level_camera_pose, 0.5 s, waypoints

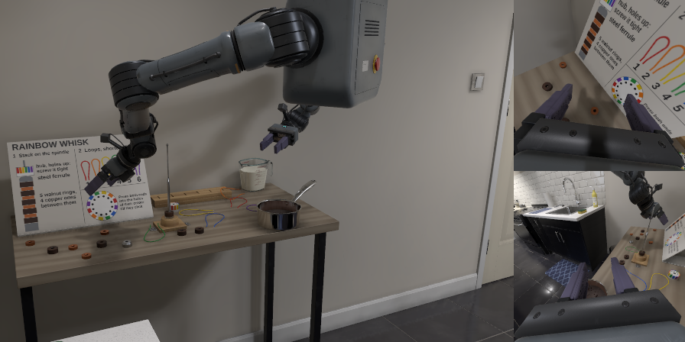R 50 371 1667, -49 29 -82, -87 -7 49, 43. L -465 458 1483, -69 68 23, 31 0 95, 94. Base. Camera 617, 0 26 96, 100 -2 0
R513593667451529418413493549043 L384614621431568523531500595094 B500500500

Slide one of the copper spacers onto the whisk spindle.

L384631622431568523532500595054
